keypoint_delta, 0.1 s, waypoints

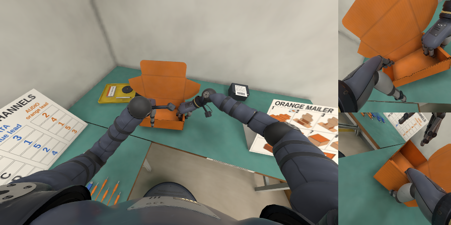R 87 585 414, -6 100 3, -100 -6 -3, 3, tips 16 38 123, 22 57 125, 5 55 124, -13 53 122, -28 55 109. L -83 465 352, 0 100 5, 4 5 -100, 96, tips 15 12 123, 21 -103 125, 4 -106 125, -13 -106 121, -27 -101 104. Base. Head 5 52. Camera 631, 0 78 62, 100 0 0

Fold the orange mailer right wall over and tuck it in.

R523494499493500499502501498t503531484i498483493m500492496r501496498l500501500 L357500540533497501462501487t500500500i501498500m500500500r500500500l499497498 B500500500 E501500
